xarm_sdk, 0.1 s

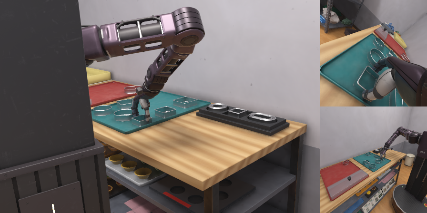R 225 -430 30, 0 0 -100, 99 13 1, 56, tips 13 6 105, 20 75 105, 5 75 105, -8 34 55, -18 33 50. Base. Camera -842 104 428, 83 -48 -29, -51 -86 -5
arm.set_servo_cartesian([224.5, -430.0, 30.4, 179.7, -0.1, 97.7])
arm.set_gripper_position(596)
arm.move_thumb(12.7, 5.6, 104.6)
arm.move_index(19.9, 74.6, 105.2)
arm.move_middle(5.2, 74.9, 105.2)
arm.move_ring(-8.4, 34.2, 54.9)
arm.move_little(-18.4, 32.9, 49.6)
base.move(0.0, 0.0, 0.0)

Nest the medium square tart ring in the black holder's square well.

arm.set_servo_cartesian([224.6, -429.8, 33.9, 179.7, -0.1, 97.7])
arm.set_gripper_position(427)
arm.move_thumb(13.7, 18.6, 103.6)
arm.move_index(19.1, 69.6, 105.2)
arm.move_middle(5.2, 71.2, 104.7)
arm.move_ring(-8.4, 34.2, 52.3)
arm.move_little(-17.4, 32.9, 47.6)
base.move(0.1, 0.1, 0.0)
